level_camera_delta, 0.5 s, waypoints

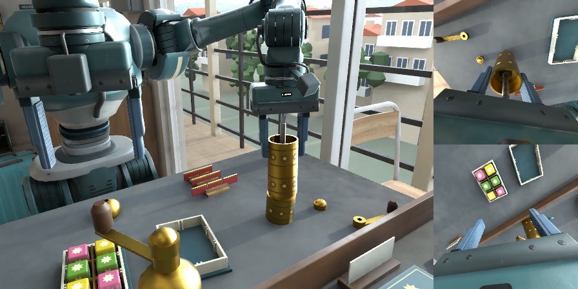R -150 142 359, 1 100 -1, 99 0 16, 92. L 112 232 564, 2 100 -1, -100 2 -1, 55. Base. Camera 382, -1 36 93, 100 4 0

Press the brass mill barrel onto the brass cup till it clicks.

R501500499500500500500 L499499502502500502487 B500500500
